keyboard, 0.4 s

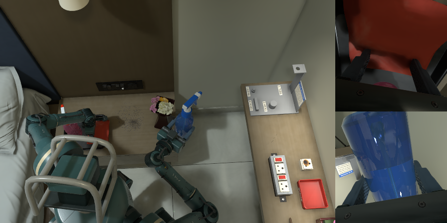R 31 1267 557, 59 20 79, -80 0 60, 70. L -483 1731 725, -9 100 -1, 2 -1 -100, 70. Base. Camera 2110, -3 90 44, 100 3 0

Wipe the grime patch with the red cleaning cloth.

R> x7 L> f9
